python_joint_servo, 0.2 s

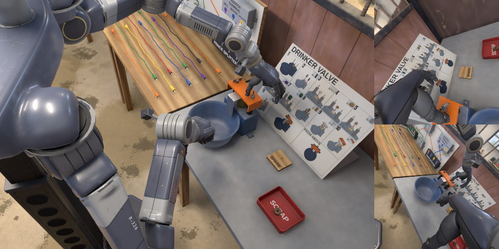R joints 59 50 -96 128 42 -75 20, 362 -70 233, 0 0 -100, 72 70 0, 96, tips 16 -12 123, 24 105 124, 6 106 126, -10 40 66, -21 40 59. L joints 25 82 -101 61 81 -40 11, 654 88 203, 0 1 -100, -86 51 0, 85, tips 15 4 124, 24 -97 126, 6 -96 125, -10 -40 66, -21 -39 60. Torso joints 720. Base. Camera 215 -581 978, 15 61 -78, 97 -25 -1
right.servo_j([1.028, 0.874, -1.668, 2.230, 0.726, -1.302, 0.347])
right.gripper.move(0.096)
right.move_thumb(0.016, -0.012, 0.123)
right.move_index(0.024, 0.105, 0.124)
right.move_middle(0.006, 0.106, 0.126)
right.move_ring(-0.010, 0.040, 0.066)
right.move_little(-0.021, 0.040, 0.059)
left.servo_j([0.429, 1.429, -1.764, 1.069, 1.415, -0.696, 0.186])
left.gripper.move(0.085)
left.move_thumb(0.015, 0.004, 0.124)
left.move_index(0.024, -0.097, 0.126)
left.move_middle(0.006, -0.096, 0.125)
left.move_ring(-0.010, -0.040, 0.066)
left.move_little(-0.021, -0.039, 0.060)
torso.move(0.720)
base.move(0.000, 0.000, 0.000)

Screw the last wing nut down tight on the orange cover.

right.move_thumb(0.015, -0.012, 0.124)
right.move_ring(-0.010, 0.040, 0.065)
left.servo_j([0.419, 1.426, -1.757, 1.049, 1.423, -0.699, 0.172])
left.move_thumb(0.015, 0.003, 0.124)
left.move_index(0.023, -0.097, 0.126)
base.move(0.000, 0.000, -0.001)
